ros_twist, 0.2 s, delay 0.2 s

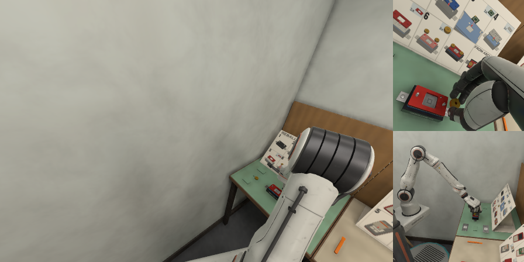R 392 -471 83, 1 -3 -100, 20 -98 3, 15, tips 22 47 176, 34 83 177, 8 83 178, -14 60 80, -31 60 72. Base. Camera 28 139 840, 82 -14 -56, -17 -99 0

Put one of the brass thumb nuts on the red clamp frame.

twist: {linear: {x: 0.019, y: 0.007, z: -0.022}, angular: {x: 0.00, y: 0.00, z: 0.00}}
gripper: {position: 0.000}
thumb: {thumb_x: 0.000, thumb_y: 0.000, thumb_z: 0.000}
index: {index_x: 0.000, index_y: 0.000, index_z: 0.000}
middle: {middle_x: 0.000, middle_y: 0.000, middle_z: 0.000}
ring: {ring_x: 0.000, ring_y: 0.000, ring_z: 0.000}
little: {little_x: 0.000, little_y: 0.000, little_z: 0.000}
cmd_vel: {linear: {x: 0.000, y: 0.000}, angular: {z: 0.00}}
